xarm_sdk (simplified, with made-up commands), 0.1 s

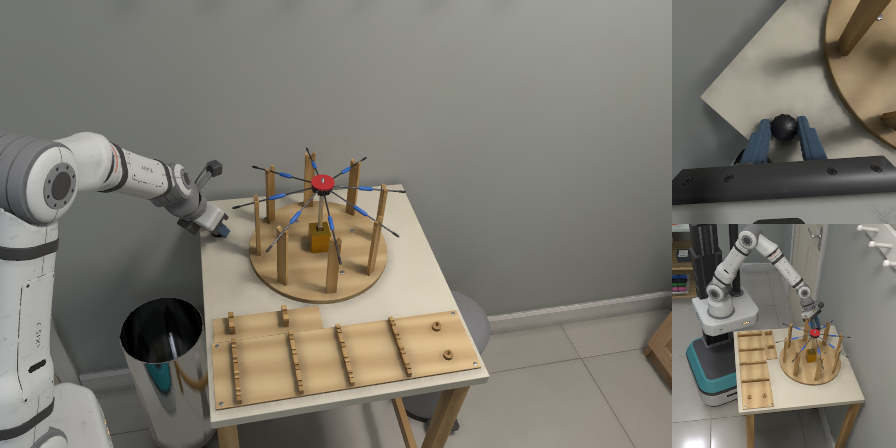R 500 392 10, 44 22 -87, 45 -89 0, 31. Camera 235 -482 880, 40 61 -69, 87 -50 6
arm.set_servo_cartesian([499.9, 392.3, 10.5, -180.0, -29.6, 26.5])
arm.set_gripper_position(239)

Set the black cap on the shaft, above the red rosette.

arm.set_servo_cartesian([500.0, 392.3, 18.2, -180.0, -29.6, 26.5])
arm.set_gripper_position(194)
